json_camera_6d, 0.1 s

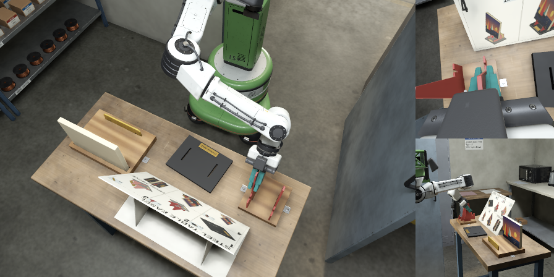R 148 150 1033, -25 89 38, -88 -37 30, 9. Base. Camera 1090, -1 -50 -87
{"arm": {"position": [0.148, 0.150, 1.033], "rotation": [-0.408, 0.263, -0.874, -0.879, -0.371, 0.299], "gripper": 0.009}, "base": [0.000, 0.000, 0.000]}

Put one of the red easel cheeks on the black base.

{"arm": {"position": [0.144, 0.126, 0.994], "rotation": [-0.408, 0.263, -0.874, -0.879, -0.372, 0.298], "gripper": 0.000}, "base": [0.000, 0.000, 0.000]}
